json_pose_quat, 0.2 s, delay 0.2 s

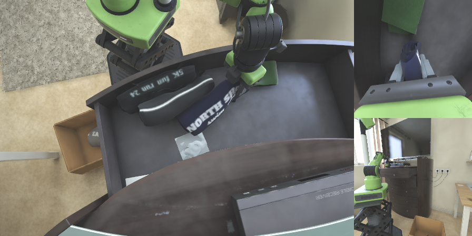R 139 547 1029, 11 15 -98, 36 91 18, 37. Camera 400 503 1637, -14 -8 -99, -54 84 1
{"arm": {"position": [0.139, 0.547, 1.029], "rotation": [0.042, 0.189, 0.978, 0.083], "gripper": 0.037}}

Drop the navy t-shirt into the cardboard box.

{"arm": {"position": [0.140, 0.551, 1.091], "rotation": [0.046, 0.189, 0.975, 0.107], "gripper": 0.028}}
